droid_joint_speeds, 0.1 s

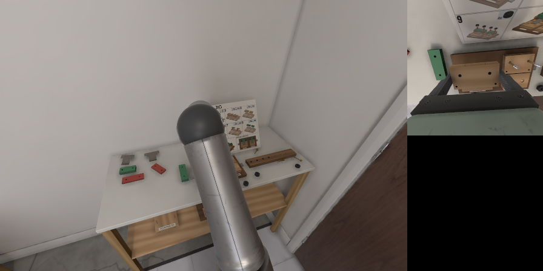R joints -13 37 -30 93 21 56 -23, 588 -74 89, 0 0 -100, 0 -100 0, 103. Torso joints 451. Base. Camera 16 123 678, 77 -25 -59, -31 -95 0

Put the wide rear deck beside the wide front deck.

[0.02, 0.03, 0.02, 0.02, 0.02, -0.05, -0.02, 0.16, 0.000, 0.000, 0.000, 0.00]
